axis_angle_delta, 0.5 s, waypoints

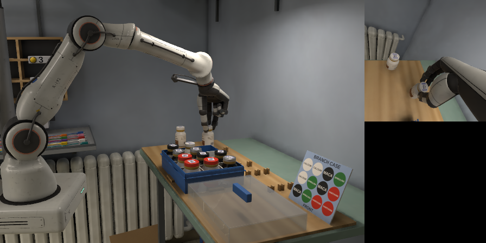R 644 386 128, 0 0 -100, 47 88 0, 28, tips 20 41 177, 34 91 178, 9 89 177, -14 58 86, -30 58 77. Base. Camera 492 -1003 446, 3 98 -21, 100 -3 -1

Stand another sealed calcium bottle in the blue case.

position: -0.1 -5.3 7.1; rotation: -0.80 0.57 0.21 0.2; gripper: 1.3; thumb: 0.3 2.0 -0.5; index: -0.2 -1.2 -0.3; middle: 0.0 -0.7 -0.2; ring: 0.0 0.2 -0.6; little: 0.0 0.1 -0.4
base: 0.0 0.0 0.0
